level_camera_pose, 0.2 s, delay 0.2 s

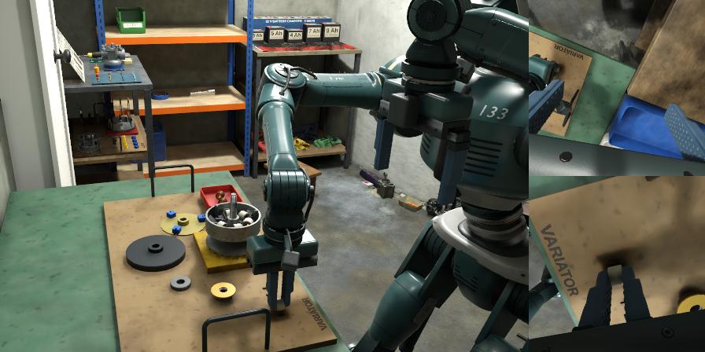R 45 559 731, -1 100 -1, -95 -1 -32, 14. L 206 274 628, 0 100 -1, 48 0 -88, 110. Base. Camera 599, 1 41 91, 100 -4 0
R511640433499600499405499468014 L552569407500600499548500412110 B500500500

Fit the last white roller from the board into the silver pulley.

R507625440500600500409500460000 L552568407
